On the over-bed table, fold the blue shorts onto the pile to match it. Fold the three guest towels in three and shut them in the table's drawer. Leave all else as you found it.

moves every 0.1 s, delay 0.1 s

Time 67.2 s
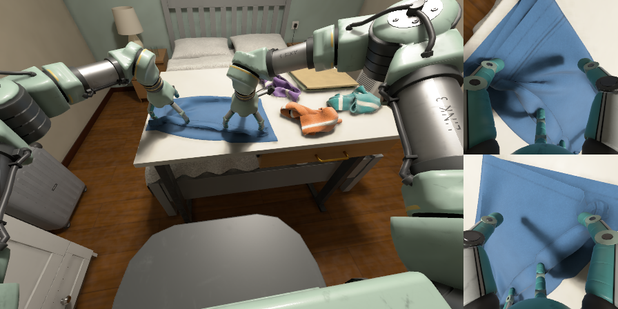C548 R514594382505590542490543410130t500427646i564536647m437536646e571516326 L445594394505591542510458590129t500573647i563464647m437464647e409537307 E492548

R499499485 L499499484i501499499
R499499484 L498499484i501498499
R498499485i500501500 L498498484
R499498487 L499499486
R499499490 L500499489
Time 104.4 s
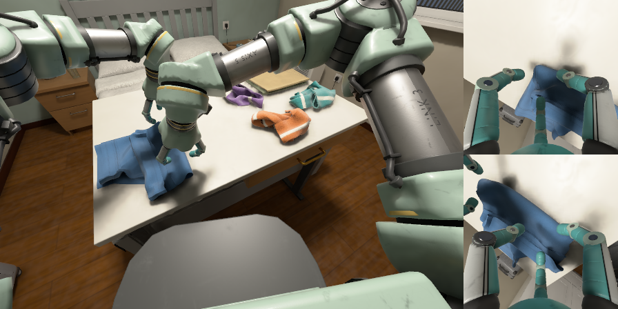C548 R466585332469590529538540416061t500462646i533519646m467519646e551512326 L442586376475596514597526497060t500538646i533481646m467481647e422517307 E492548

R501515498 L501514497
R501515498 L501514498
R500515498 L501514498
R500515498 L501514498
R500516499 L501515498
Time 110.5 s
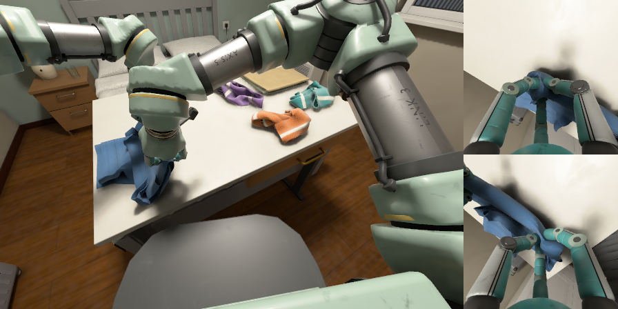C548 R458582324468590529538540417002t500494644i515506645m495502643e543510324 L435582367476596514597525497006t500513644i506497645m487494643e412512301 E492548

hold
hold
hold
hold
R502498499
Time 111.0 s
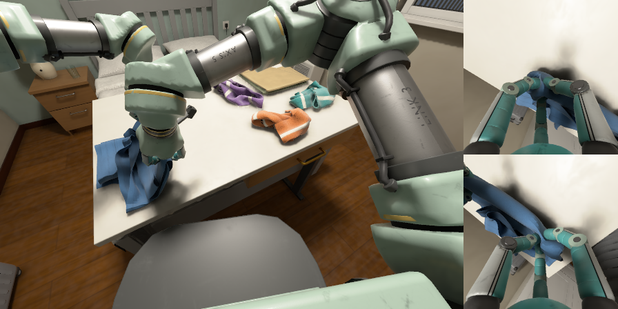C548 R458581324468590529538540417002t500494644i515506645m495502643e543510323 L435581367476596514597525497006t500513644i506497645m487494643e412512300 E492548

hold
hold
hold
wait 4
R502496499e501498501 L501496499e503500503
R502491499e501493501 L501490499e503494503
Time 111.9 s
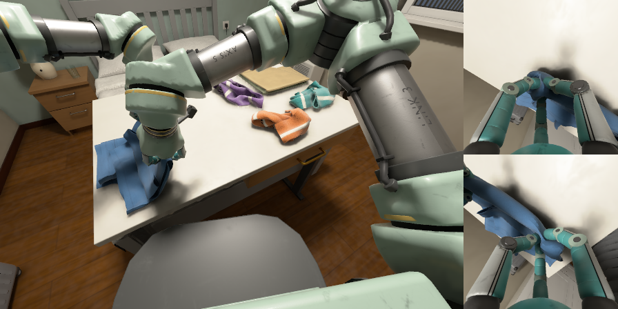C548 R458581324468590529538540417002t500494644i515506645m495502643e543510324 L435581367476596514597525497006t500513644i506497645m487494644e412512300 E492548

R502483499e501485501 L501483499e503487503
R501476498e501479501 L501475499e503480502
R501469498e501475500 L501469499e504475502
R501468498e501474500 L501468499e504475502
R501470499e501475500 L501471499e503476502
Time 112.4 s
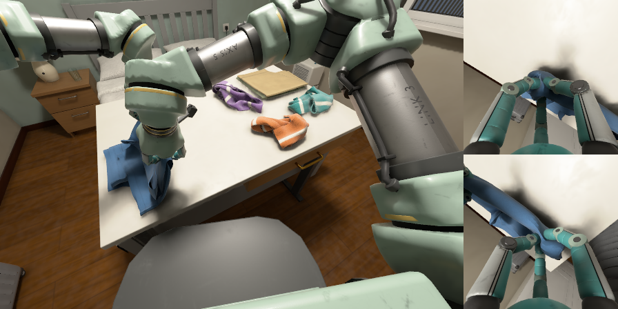C548 R458580324468590529538540417002t500494644i515506645m495502643e543510323 L435580367476596514597525497006t500513644i506497645m487494644e412512300 E492548

R501473499e501477501 L501473499e503478503
R501474499e501478501 L501474499e503478503
R501475499e501479502 L501475499e503479503
R502475499e501478501 L501475499e503479503
R502475499e501478501 L501475499e503479503
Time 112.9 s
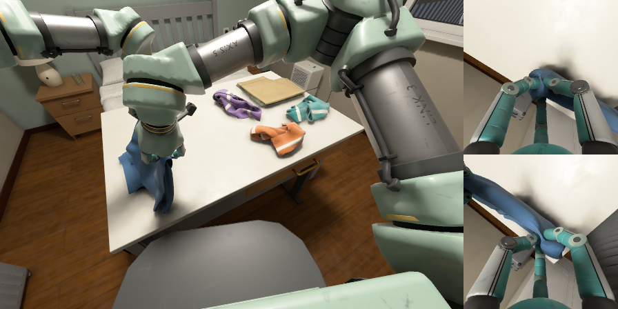C548 R458579324468590529538540417002t500494644i515506645m495502643e543510323 L435579367476596514597525497006t500513644i506497645m487494644e412512300 E492548

R502475499e501478501 L501474499e503479503
R501476498e500479502 L501475499e502479503
R501474498e500478502 L501474499e502478503
R501473498e500476501 L501473499e503476503
R501473499e500476501 L501474499e503477503
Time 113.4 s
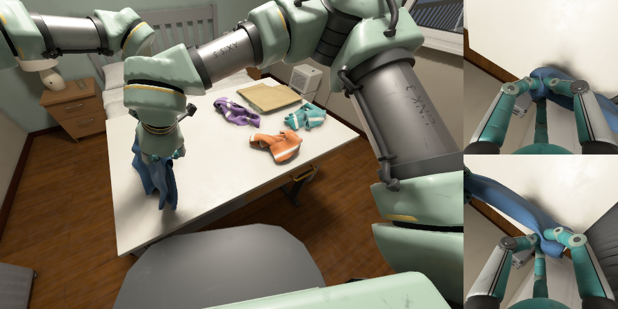C548 R458579324468590529538540417002t500494644i515506645m495502643e543510323 L435580367476596514597525497006t500513644i506497645m487494643e412512300 E492548

R501479499e500479502 L501478498e502480504
R501486499e500487503 L501486498e502487504
Le502495504
L501498499
hold
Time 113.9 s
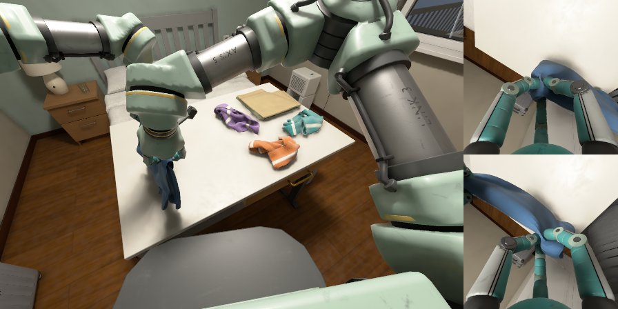C548 R458581324468590529538540417002t500494644i515506645m495502643e543510323 L435582367476596514597525497006t500513644i506497645m487494643e412512300 E492548

R502498498
R502497498
hold
hold
R502492499501499499500 L500491499501499499500
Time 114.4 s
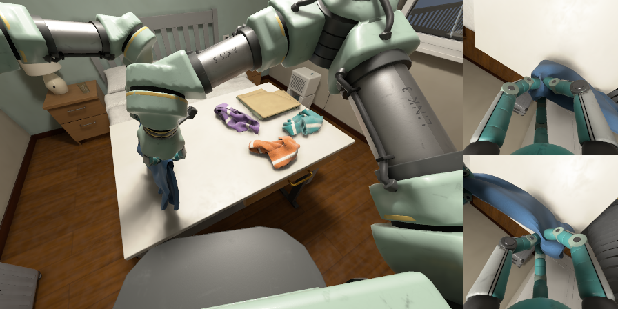C548 R458581324468590529538540417002t500494644i515506645m495502643e543510323 L435581367476596514597525497006t500513644i506497645m487494643e412512300 E492548

R504484500501497498500 L498484498502497498500
R506474501503495496500 L497474497503494497500
R508468502503493495500 L497468496504493495500
R509466503504492494500 L497465496504492494500
R510467505504491493500 L497466497504491494500
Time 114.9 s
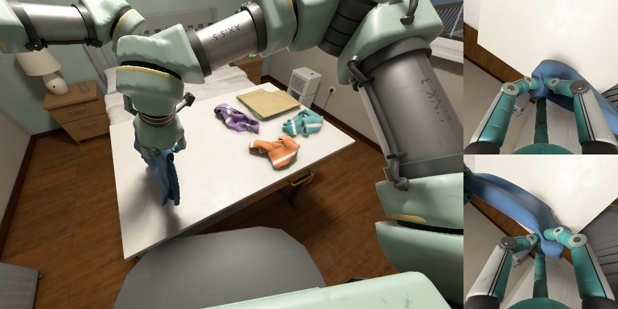C548 R460573325470591530545541421002t500494644i515506645m495502643e544505321 L434573366479597516598520504006t500513644i506497645m487494643e410509297 E492548

R511471507504491493500 L498471498504491495500
R512475509504491494500 L500475499504491495500
R514480510504491495500 L501480499504490496500
R515482511504489497500 L502482499504489497500
R518484513504488497500 L504484500503488498500
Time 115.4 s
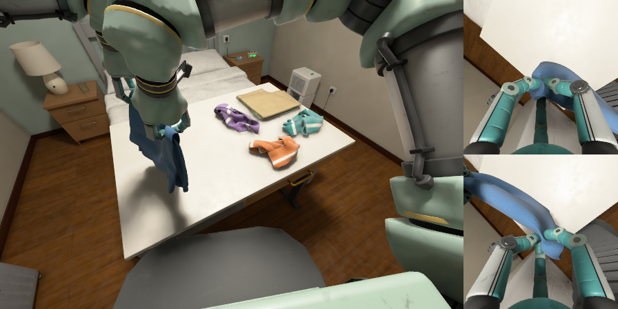C548 R465562329474591531559541431002t500494644i514506645m495502643e548497317 L433562366485597519597512519006t500513644i506497645m487494643e407504293 E492548

R520485516503488498500 L506484501503488498500
R521486518503488498500 L508485502503487498500
R522487520503488498500 L508486502504487498500
R522488520504488497500 L509488503504488498500i470516473
R523488521504488497500 L510489503504488498500
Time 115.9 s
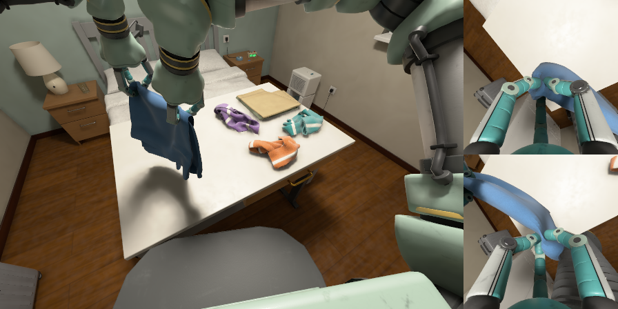C548 R472557337471591531573542445002t500494644i514507645m495501643e558496317 L435557367484596521592507538006t500513644i506498645m488493643e409502293 E492548

R523489521504488497500 L510490503503488498500
R524490522503488498500 L510490502503488497500
R523492521503488498500 L510491502504488497500
R523493521503488498500 L510492502504488498500
R521494519504488497500 L510494503504488498500
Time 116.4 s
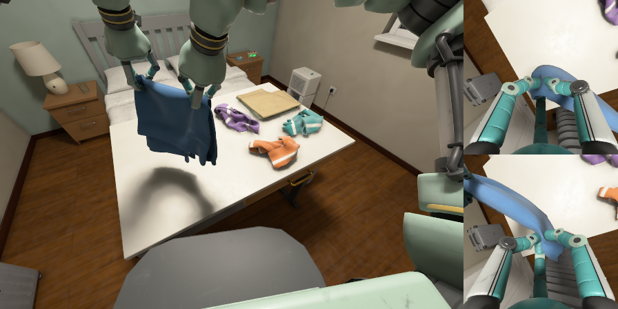C548 R482553347469590530583541462002t500494644i514507645m495501643e569498317 L439553369484596523584501554006t500513644i506498645m488493643e413501294 E492548

R520495519505489497500 L510495502504488498500
R518496517506489498500 L510497501505488498500
R517497517507490498500 L509497500507489498500
R517497516508490499500 L509497500508490499500
R516497516508491499500 L509497500509490499500
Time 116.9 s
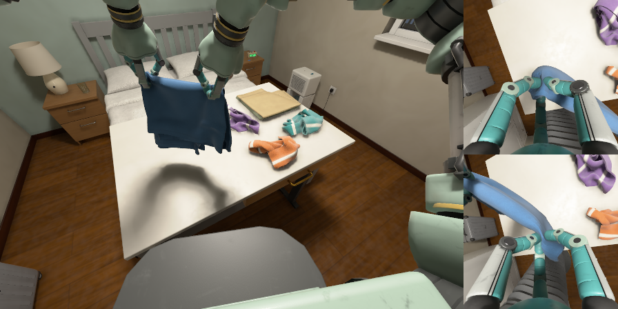C548 R490552355467589532589540480002t500494644i513508645m494501643e577500317 L443552371482594528574494567006t500513644i506498645m488493643e415500295 E492548

R516497516509491499500 L510497499509490499500
R515498516509491499500 L510497499509490499500
R515498516509490499500 L510497499508491499500
R515498515508490499500 L510498499508491499500
R514497516508490499500 L511498499508490499500
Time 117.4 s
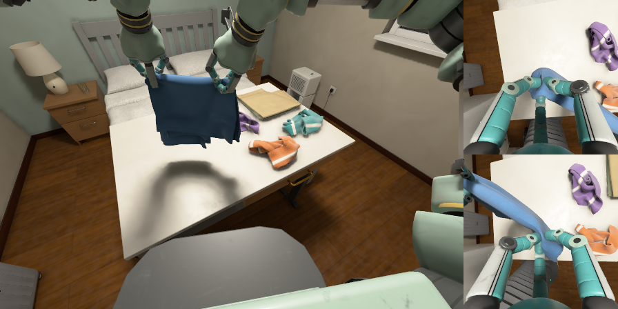C548 R496551363463585538591541499002t500494644i513508645m494501643e584503317 L447551372479591537563484576006t500513644i506498645m488493643e415499295 E492548

R514497516509491499500 L511498499509490499500
R513498516509491499500 L512498499509490499500
R513498515509491499500 L512498498508490499500
R512498515508490499500 L512498498508490499500
R512498515508490499500 L512498498508490499500
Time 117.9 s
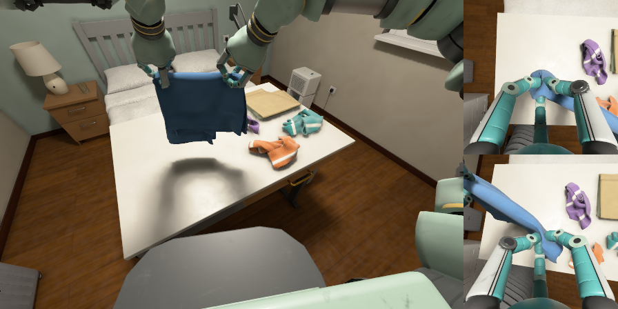C548 R502551371458580542591538517002t500494644i513509645m494501643e590507316 L452551372474586545551473582006t500513644i506498645m489492643e417499295 E492548

R512498515509490499500 L512499497509490499500
R511498514509491499500 L512499497508490499500
R509498512507492499500 L510499497507492500500
R506498508505494499500 L508499498505494500500
R503498504
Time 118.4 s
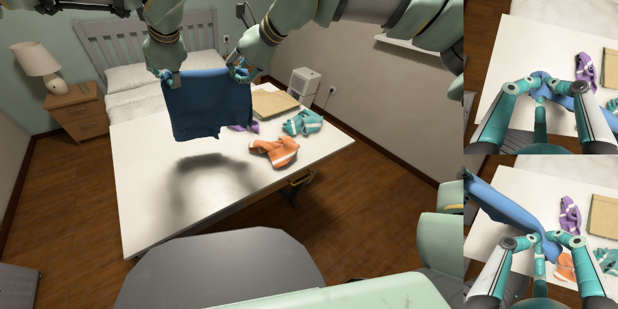C548 R506551378453576545588534534002t500494645i512509645m494501643e595512316 L457551372468580551539462584006t500513644i506498645m489492643e422498296 E492548

R501498501502499500500 L501499498502498499500
hold
hold
L499498498500500500500
hold
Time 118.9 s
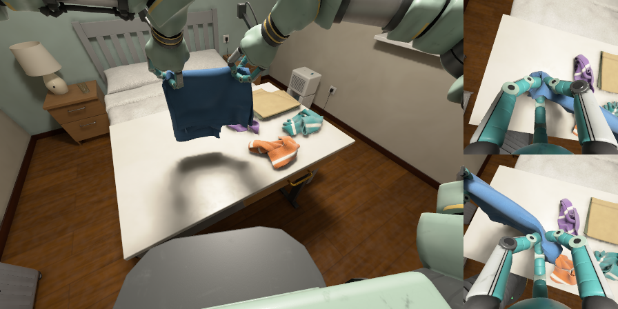C548 R507551379452575546587533536002t500494645i512509645m494501643e596513316 L458551372468579552536460584006t500513644i506498645m489492643e423497297 E492548

hold
R499498498
R498498497
hold
R498498498
hold
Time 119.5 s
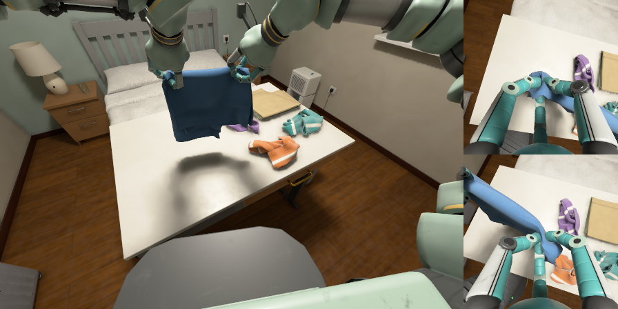C548 R506551379452575546587533536002t500494645i512509645m494501643e595512316 L458551372468579551537460584006t500513644i506498645m489492643e423497297 E492548

hold
hold
hold
hold
hold
